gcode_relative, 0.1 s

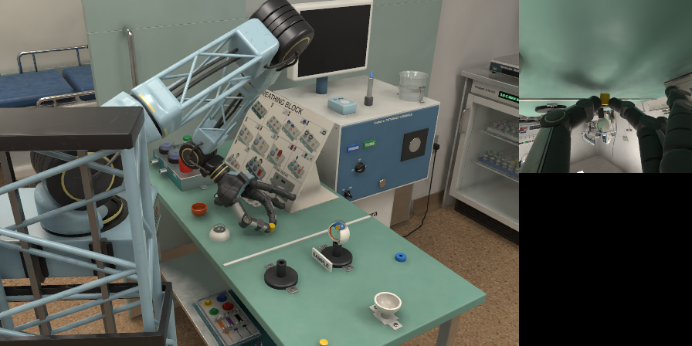R 430 -370 34, -36 -68 -63, 81 -57 16, 11, tips 0 -19 175, 30 106 171, 0 15 178, -30 106 171. Base. Camera -779 -287 790, 89 -4 -45, -5 -100 0

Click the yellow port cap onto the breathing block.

G91 G1 X0.1 Y0.2 Z-1.9 A0.0 B0.0 C0.0 S0.0
